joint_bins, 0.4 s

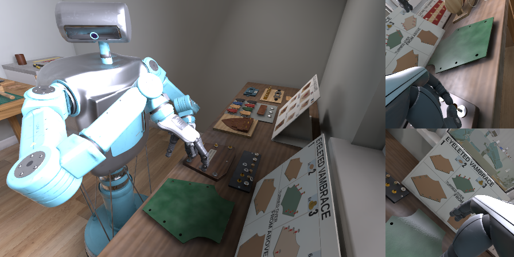R joints 90 39 -62 124 56 -104 71, 499 -143 203, 1 0 -100, 100 0 1, 96, tips 15 -12 123, 21 106 124, 4 106 125. L joints 44 31 -50 134 32 -89 29, 410 65 41, 1 0 -100, -77 64 -1, 0, tips 18 -36 106, 19 -54 108, 7 -44 64. Torso joints 230. Base. Camera 719 -563 569, -37 79 -49, 90 44 1

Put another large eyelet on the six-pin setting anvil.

128 128 128 128 128 128 128 255 128 128 128 128 128 128 128 128 128 126 128 127 128 126 129 128 0 128 128 128 128 129 128 128 128 128 128 128 128 128
